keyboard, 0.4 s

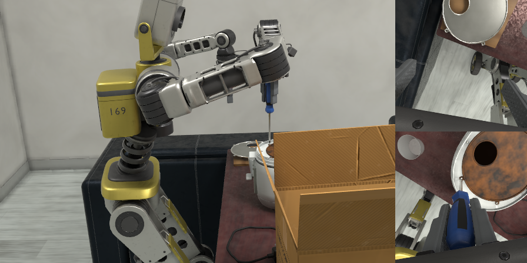R 185 495 1667, -1 100 2, 68 3 -73, 24. L 73 576 2019, 0 100 0, 6 0 -100, 110. Base. Camera 817, -2 33 94, 100 7 0

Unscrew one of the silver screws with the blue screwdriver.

R> r7 e24 j1 x24
